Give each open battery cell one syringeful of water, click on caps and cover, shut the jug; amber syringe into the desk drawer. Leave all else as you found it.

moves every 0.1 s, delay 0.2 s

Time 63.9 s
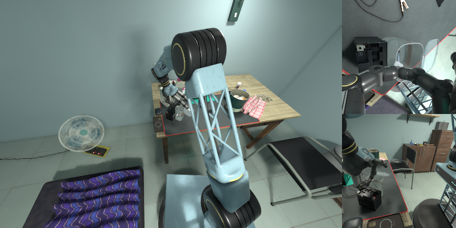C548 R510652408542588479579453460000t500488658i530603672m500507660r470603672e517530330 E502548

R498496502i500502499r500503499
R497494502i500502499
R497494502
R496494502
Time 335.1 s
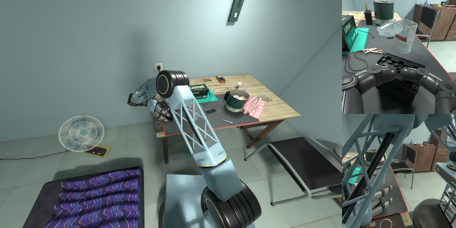C548 R496661411596527496496498400009t500482658i530614665m500515660r470615665e502571358 E502548

Rr500505495
Ri500503497r500504497
Ri500502498
hold
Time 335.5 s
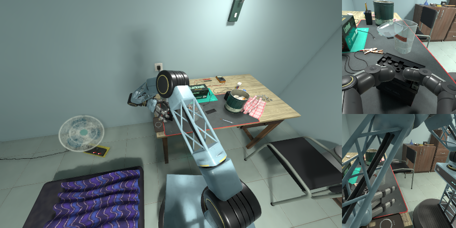C548 R496661411596527496496498400013t500481658i530623658m500517660r470624658e502571358 E502548

hold
R500493500500500502500m500499500
R500488500500500505500e501483491
R502487500500500512500e503470483
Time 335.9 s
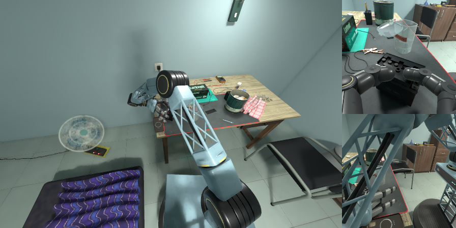C548 R496661411596528496496498400013t500481658i530624657m500517660r470625657e502570358 E502548

R502492500500501518500e513464483
R504493500500501526500e532458486
R505494500500502531500
R506495500500502534500
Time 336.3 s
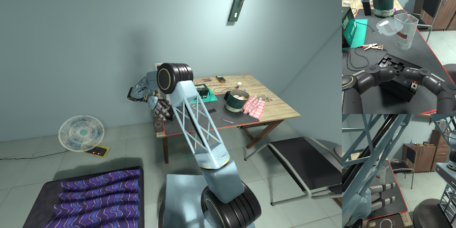C548 R496658411587549495496497400012t500481658i530624657m500516660r470625657e508557352 E502548

R505496501500502534500
R506497501500501533500
R506497500500501532500
R506498500499501531500
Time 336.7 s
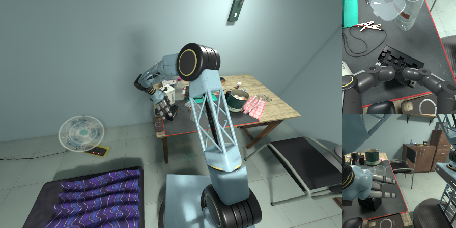C548 R497657411557582494496496400012t500481658i530624657m500516660r470625657e529540346 E502548

R506499500499502529500
R506500501500502527500
R505501500500501526500
R505502500500501525500
